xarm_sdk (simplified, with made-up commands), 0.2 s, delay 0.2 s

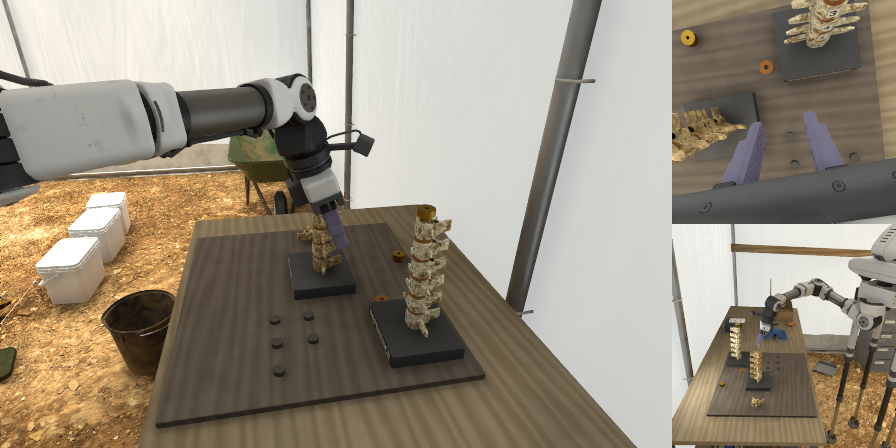R 726 -316 183, 27 -17 -95, -53 -85 0, 39. Base. Camera 293 -732 502, 64 62 -45, 70 -72 0
arm.set_servo_cartesian([726.2, -315.7, 183.3, -179.8, -18.5, -32.4])
arm.set_gripper_position(305)
base.move(0.0, 0.0, 0.0)

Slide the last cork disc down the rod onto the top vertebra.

arm.set_servo_cartesian([736.1, -326.0, 159.2, -179.8, -17.0, -50.6])
base.move(0.1, 0.1, 0.0)
